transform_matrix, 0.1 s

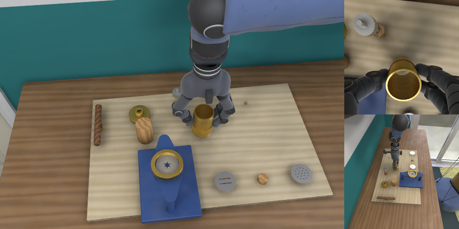R 829 -198 862, 0 -1 -100, -34 -94 1, 43, tips 0 -33 176, 15 33 178, -15 32 178. Camera 424 88 1551, 53 -26 -81, -46 -89 -1
matrix: 0.940 -0.341 -0.002 0.829 -0.341 -0.940 -0.009 -0.198 0.002 0.009 -1.000 0.862; gripper: 0.043; thumb: 0.000 -0.033 0.176; index: 0.015 0.033 0.178; middle: -0.015 0.032 0.178

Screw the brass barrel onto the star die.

matrix: 0.992 -0.129 0.000 0.797 -0.129 -0.992 -0.008 -0.182 0.001 0.008 -1.000 0.898; gripper: 0.028; thumb: 0.000 -0.019 0.172; index: 0.015 0.021 0.175; middle: -0.015 0.022 0.175
